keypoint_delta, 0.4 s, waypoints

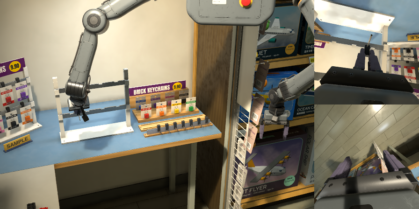R 524 892 1489, 0 100 0, -99 0 17, 94. L -397 809 1620, -22 69 69, -95 0 -31, 15. Base. Camera 992, -1 44 90, 100 1 0

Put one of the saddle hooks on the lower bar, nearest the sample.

R500500500 L457505538513500504485500495 B500500500
